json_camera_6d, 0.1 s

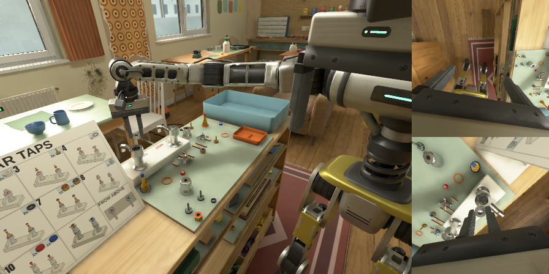R -234 -13 710, 4 87 50, -95 20 -26, 24. L 156 1 233, 3 87 50, -63 -37 68, 110. Base. Camera 513, -4 -87 -50
{"right": {"position": [-0.234, -0.013, 0.710], "rotation": [0.324, 0.462, -0.826, -0.945, 0.195, -0.262], "gripper": 0.024}, "left": {"position": [0.156, 0.001, 0.233], "rotation": [-0.776, 0.338, -0.533, -0.630, -0.369, 0.683], "gripper": 0.110}, "base": [0.000, 0.000, 0.000]}

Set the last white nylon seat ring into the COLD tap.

{"right": {"position": [-0.240, 0.010, 0.709], "rotation": [0.324, 0.461, -0.826, -0.945, 0.191, -0.264], "gripper": 0.018}, "left": {"position": [0.156, 0.001, 0.233], "rotation": [-0.776, 0.338, -0.533, -0.630, -0.369, 0.683], "gripper": 0.110}, "base": [0.000, 0.000, 0.000]}
